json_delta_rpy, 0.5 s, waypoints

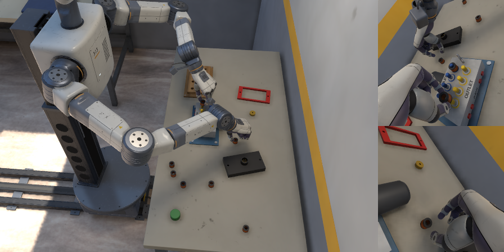R 682 -87 52, 1 0 -100, 82 57 1, 15, tips 15 26 124, 15 68 126, 6 44 74, -10 41 66, -21 39 60. L 522 38 111, 0 0 -100, -82 57 0, 7, tips 15 -32 124, 16 -64 125, 7 -46 63, -10 -42 56, -22 -42 51. Base. Camera 628 -946 1144, -11 63 -77, 99 17 0

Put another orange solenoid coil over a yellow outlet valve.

{"right": {"position": {"x": -1.7, "y": 15.9, "z": -24.6}, "grip": 0.21, "thumb": {"thumb_x": 0.0, "thumb_y": -4.0, "thumb_z": 0.0}, "index": {"index_x": 0.0, "index_y": 4.0, "index_z": -1.0}, "middle": {"middle_x": 0.3, "middle_y": -0.2, "middle_z": -0.2}, "ring": {"ring_x": 0.0, "ring_y": 0.0, "ring_z": -0.5}, "little": {"little_x": 0.2, "little_y": -0.1, "little_z": 0.0}}, "left": {"position": {"x": -3.7, "y": 2.9, "z": -16.0}, "rotation": {"roll": -3.5, "pitch": 2.1, "yaw": -0.1}, "grip": 0.00, "thumb": {"thumb_x": 0.9, "thumb_y": -9.7, "thumb_z": -2.4}, "index": {"index_x": 1.5, "index_y": 10.5, "index_z": -3.1}, "middle": {"middle_x": 0.0, "middle_y": 0.0, "middle_z": -0.1}, "ring": {"ring_x": -0.5, "ring_y": 0.5, "ring_z": 0.7}, "little": {"little_x": 0.4, "little_y": 0.0, "little_z": -0.2}}, "base": {"forward": 0.1, "left": 0.0, "turn_left": 0.0}}
